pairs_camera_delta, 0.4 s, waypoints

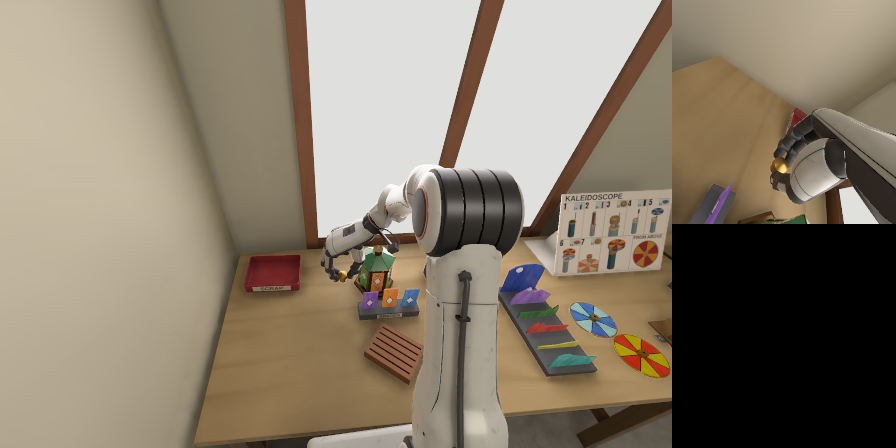R 22 156 887, 0 77 64, -100 -1 1, 20, tips 22 45 176, 34 88 178, 8 85 178, -14 61 79, -31 60 72. Base. Camera 819, 0 -77 -64

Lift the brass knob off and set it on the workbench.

position x=-44 y=+67 z=+24 rotation rx=+0.3 ry=+7.0 rz=+6.7 grip=-15 thumb thumb_x=+2 thumb_y=+20 thumb_z=-6 index index_x=-2 index_y=-12 index_z=-4 middle middle_x=+0 middle_y=-8 middle_z=-3 ring ring_x=+0 ring_y=+0 ring_z=+0 little little_x=+1 little_y=-1 little_z=+1 | base forward=+0 left=+0 turn_left=+0.0
